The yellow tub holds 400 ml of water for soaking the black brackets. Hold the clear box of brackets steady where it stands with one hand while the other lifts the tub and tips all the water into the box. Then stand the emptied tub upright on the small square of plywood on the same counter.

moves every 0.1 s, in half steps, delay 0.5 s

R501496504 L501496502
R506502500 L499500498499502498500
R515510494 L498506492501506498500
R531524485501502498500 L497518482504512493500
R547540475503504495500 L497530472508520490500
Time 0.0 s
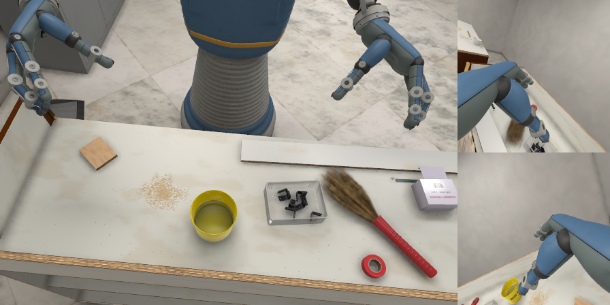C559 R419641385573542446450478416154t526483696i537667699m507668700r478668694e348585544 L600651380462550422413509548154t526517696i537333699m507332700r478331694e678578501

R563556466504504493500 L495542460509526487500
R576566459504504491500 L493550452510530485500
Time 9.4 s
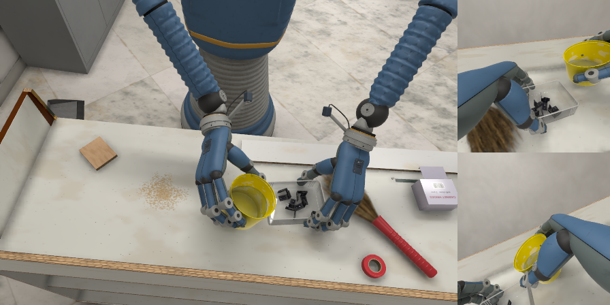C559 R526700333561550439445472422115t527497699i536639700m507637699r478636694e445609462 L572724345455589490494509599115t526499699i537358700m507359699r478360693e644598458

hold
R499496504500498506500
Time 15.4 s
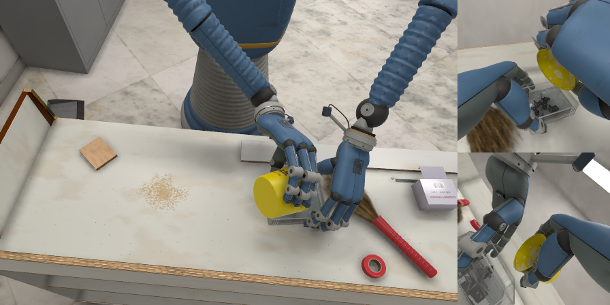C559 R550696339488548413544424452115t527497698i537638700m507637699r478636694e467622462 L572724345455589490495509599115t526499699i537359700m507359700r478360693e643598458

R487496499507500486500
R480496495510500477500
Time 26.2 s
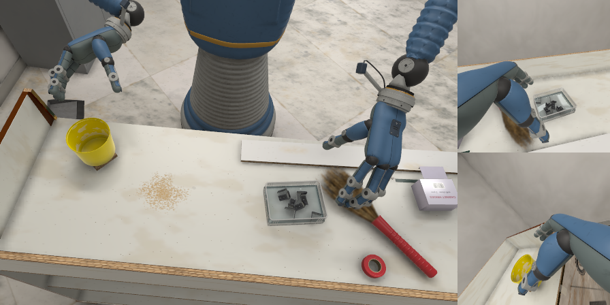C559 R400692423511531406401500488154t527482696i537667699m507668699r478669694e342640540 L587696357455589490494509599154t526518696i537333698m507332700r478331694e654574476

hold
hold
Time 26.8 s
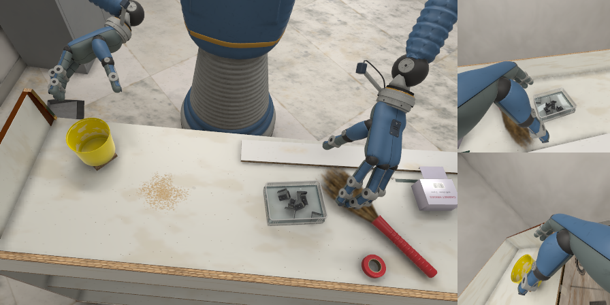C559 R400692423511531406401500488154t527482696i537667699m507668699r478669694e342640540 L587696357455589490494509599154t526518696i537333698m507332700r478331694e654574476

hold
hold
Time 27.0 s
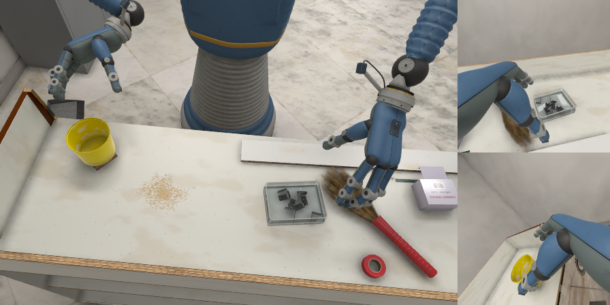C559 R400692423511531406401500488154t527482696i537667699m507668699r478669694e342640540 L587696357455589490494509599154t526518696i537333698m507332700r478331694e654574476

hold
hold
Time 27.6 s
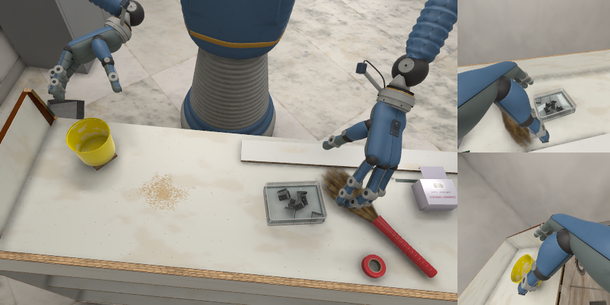C559 R400692423511531406401500488154t527482696i537667699m507668699r478669694e342640541 L587696357455589490494509599154t526518696i537333698m507332700r478331694e654574476

hold
hold
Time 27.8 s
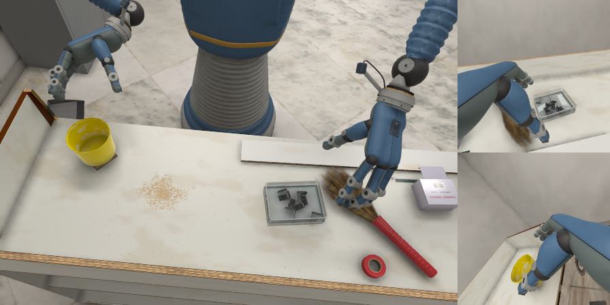C559 R400692423511531406401500488154t527482696i537667699m507668699r478669694e342640541 L587696357455589490494509599154t526518696i537333698m507332700r478331694e654574476

hold
hold
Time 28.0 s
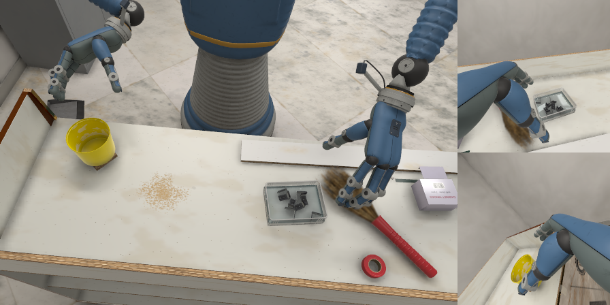C559 R400692423511531406401500488154t527482696i537667699m507668699r478669694e342640541 L587696357455589490494509599154t526518696i537333698m507332700r478331694e654574476

hold
hold
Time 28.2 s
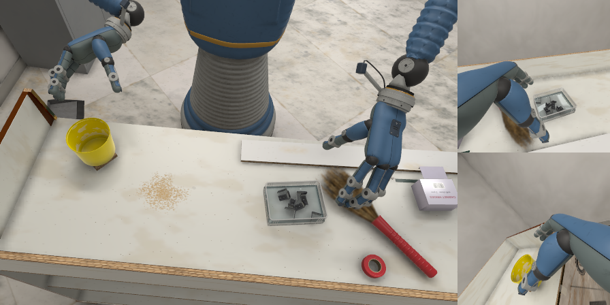C559 R400692423511531406401500488154t527482696i537667699m507668699r478669694e342640541 L587696357455589490494509599154t526518696i537333698m507332700r478331694e654574476

hold
hold
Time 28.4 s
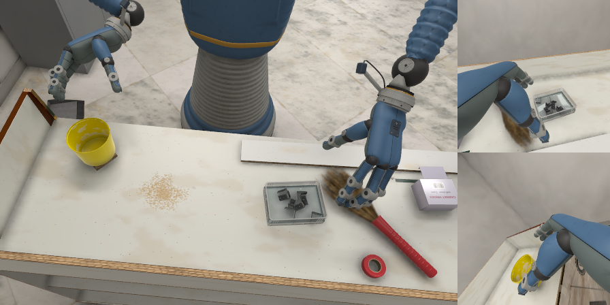C559 R400692423511531406401500488154t527482696i537667699m507668699r478669694e342640541 L587696357455589490494509599154t526518696i537333698m507332700r478331694e654574476

done
